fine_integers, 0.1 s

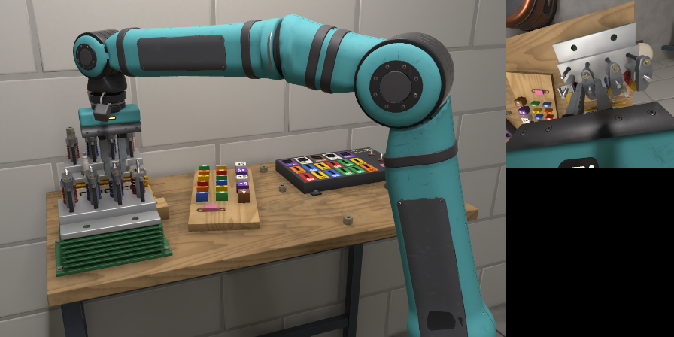R 636 384 177, 0 0 -100, 15 99 0, 20. Base. Camera -335 613 531, 82 -46 -35, -49 -87 0
63606,38393,17667,-2348,-31299,-24,1956,0,0,0

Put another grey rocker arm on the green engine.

63589,38417,17617,-2347,-31291,-22,2956,-19,12,0
